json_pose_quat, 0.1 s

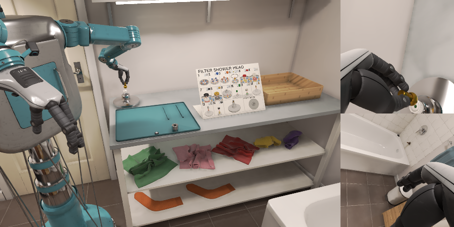R 524 -216 1229, 0 0 -100, 100 0 0, 96, tips 15 -12 123, 21 106 124, 4 106 125. L -51 663 958, 1 0 -100, -17 -98 0, 5, tips 15 -37 124, 24 -57 125, 7 -57 125. Base. Camera 898 -427 1465, -43 77 -47, 88 48 -3
{"right": {"position": [0.524, -0.216, 1.229], "rotation": [0.001, -0.707, -0.707, -0.001], "gripper": 0.096, "thumb": [0.015, -0.012, 0.123], "index": [0.021, 0.106, 0.124], "middle": [0.004, 0.106, 0.125]}, "left": {"position": [-0.051, 0.663, 0.958], "rotation": [0.001, -0.996, 0.088, -0.004], "gripper": 0.005, "thumb": [0.015, -0.037, 0.124], "index": [0.024, -0.057, 0.125], "middle": [0.007, -0.057, 0.125]}, "base": [0.000, 0.000, 0.000]}

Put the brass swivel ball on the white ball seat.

{"left": {"position": [-0.062, 0.666, 0.955], "rotation": [0.002, -0.996, 0.087, -0.002], "gripper": 0.000, "thumb": [0.017, -0.049, 0.120], "index": [0.023, -0.049, 0.123], "middle": [0.006, -0.051, 0.123]}}
